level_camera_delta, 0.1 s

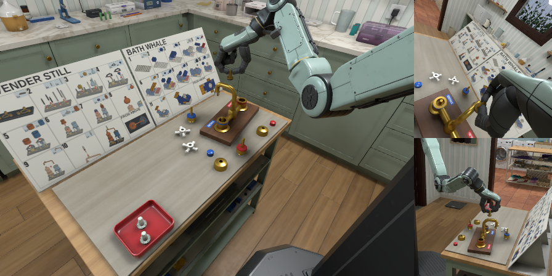R 94 357 776, -4 100 0, -99 -4 12, 1, tips 22 40 128, 25 66 130, 8 54 76, -13 51 67. Base. Camera 561, 2 65 76, 100 -4 0

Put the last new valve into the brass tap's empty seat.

R540518532500500499499t501506498i501493497m500500500r500499500 B500500500
